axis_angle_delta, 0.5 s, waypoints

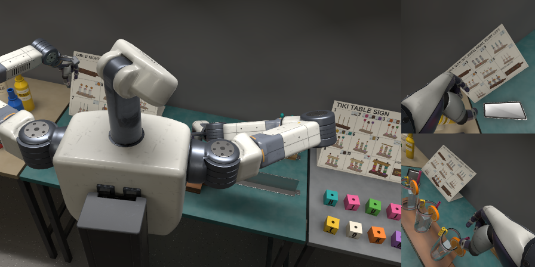R 447 -148 221, 11 14 -98, 95 28 15, 18, tips 15 24 124, 16 70 125, 6 44 71, -10 41 64, -22 39 56. L 622 361 313, 0 0 -100, -99 17 0, 27, tips 15 -18 124, 15 -76 126, 7 -44 74, -10 -40 66, -21 -39 59. Base. Camera -561 -174 1281, 71 1 -71, 8 -99 7

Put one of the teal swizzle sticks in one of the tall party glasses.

right position: 0.6 -0.9 2.5; rotation: -0.15 0.98 -0.09 0.1; gripper: 1.8; thumb: 0.0 0.0 0.0; index: 0.0 0.0 0.0; middle: 0.0 0.0 0.3; ring: 0.0 0.0 0.2; little: 0.1 -0.1 0.3
left position: 0.0 0.0 0.0; rotation: 0.08 -0.19 0.98 0.6; gripper: 2.7; thumb: 0.0 0.0 0.0; index: 0.0 -0.1 0.0; middle: 0.0 0.0 -0.1; ring: 0.0 0.0 0.0; little: 0.0 0.0 0.0
base: 0.0 0.0 0.0
